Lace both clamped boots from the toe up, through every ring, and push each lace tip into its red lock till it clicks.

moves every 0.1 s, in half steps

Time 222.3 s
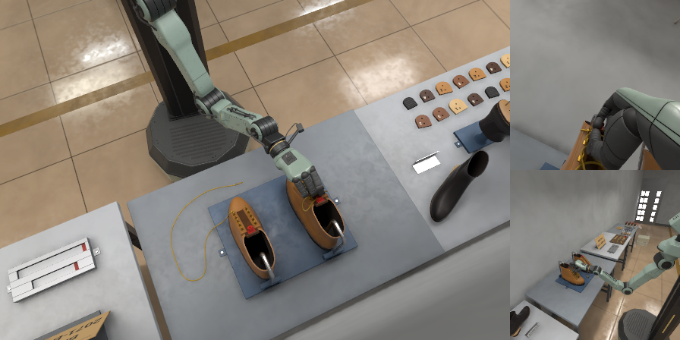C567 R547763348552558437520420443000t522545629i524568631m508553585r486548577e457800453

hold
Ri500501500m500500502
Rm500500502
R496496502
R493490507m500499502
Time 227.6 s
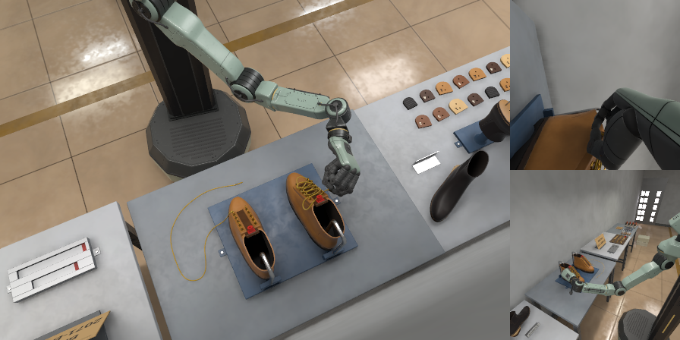C567 R556769351451546426551447432000t522548628i526563630m508552581r486549572e493774454

R502514500505508534500
R498518500505506536500m500501497r500501497
R494520499505506536500
R492520497503508534500
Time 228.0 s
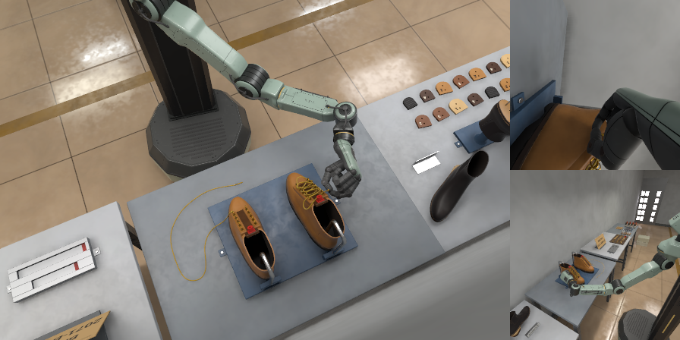C567 R555772351435533431560465428000t522548628i525563630m508552577r486550569e497768453

R492520497505508534500m500501499r500502499
R494520499505508532500
R494518499504506528500
R496510500504504518500
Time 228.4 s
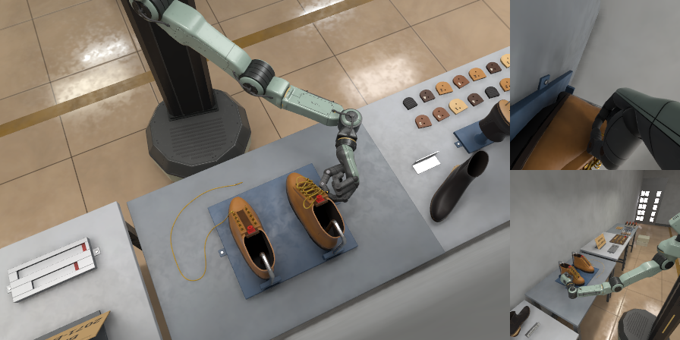C567 R553776351424515436562485423000t522548628i525563630m508554576r486552567e501760451

hold
R500500500
hold
Rt501504498i501496498
